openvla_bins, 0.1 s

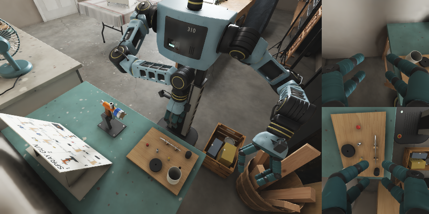R 59 61 667, -7 72 69, 58 -54 62, 22, tips 19 -19 131, 19 19 131, -19 19 131, -19 -19 131. L 274 201 462, -47 87 16, -78 -49 39, 39, tips 19 28 131, 19 -27 131, -19 -27 131, -19 27 131. Base. Camera 1559, 4 -66 -75

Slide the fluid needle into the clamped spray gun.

128 128 128 128 127 129 49 128 128 128 128 128 128 128 128 128 128 128 128 128 128 128 128 128 128 88 128 128 128 128 128 128 128 128 128 128 128 128 128 128 128
